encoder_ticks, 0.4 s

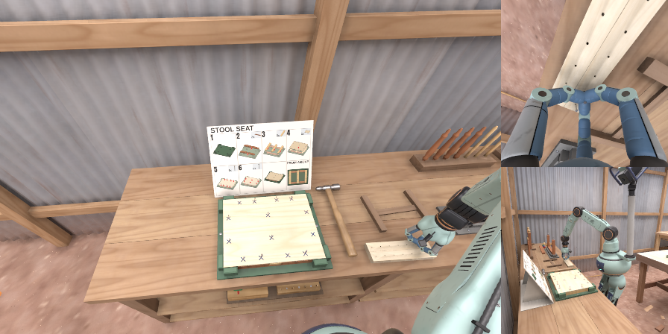R joints 51 51 98 8 28 -57, 311 -410 811, 0 0 -100, 100 -3 0, 0, tips 0 -6 132, 6 3 132, -6 3 132. Torso joints 313. Base. Head -5 48. Camera 48 203 1564, 67 -6 -74, -9 -100 0
2631,2629,3162,2139,2369,1402,0,0,-6,132,6,3,132,-6,3,132,313,0,0,2048,1992,2595

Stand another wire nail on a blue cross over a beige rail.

2634,2563,3182,2129,2416,1411,19,0,11,116,-18,-10,106,18,-11,106,313,0,0,2048,1992,2595
